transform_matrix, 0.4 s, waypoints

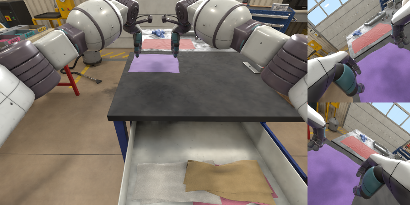R 1073 -121 930, 0 1 -100, 100 -2 0, 34, tips 22 31 153, 30 85 155, 6 86 154. L 1075 91 930, 0 0 -100, -100 1 0, 34, tips 21 -31 153, 30 -85 154, 6 -85 154. Base. Head 0 40. Camera 264 0 1235, 77 0 -64, 0 -100 0
right matrix: 0.018 1.000 -0.003 1.073 1.000 -0.018 0.007 -0.121 0.007 -0.003 -1.000 0.930; gripper: 0.034; thumb: 0.022 0.031 0.153; index: 0.030 0.085 0.155; middle: 0.006 0.086 0.154
left matrix: -0.010 -1.000 -0.001 1.075 -1.000 0.010 0.001 0.091 -0.001 0.001 -1.000 0.930; gripper: 0.034; thumb: 0.021 -0.031 0.153; index: 0.030 -0.085 0.154; middle: 0.006 -0.085 0.154
base: 0.000 0.000 0.000
head: 0.000 0.699

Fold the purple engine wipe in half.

right matrix: 0.018 1.000 0.001 1.078 1.000 -0.018 0.007 -0.120 0.007 0.001 -1.000 0.912
left matrix: -0.010 -1.000 -0.001 1.081 -1.000 0.010 0.001 0.093 -0.001 0.001 -1.000 0.913; thumb: 0.022 -0.031 0.153
head: -0.002 0.699
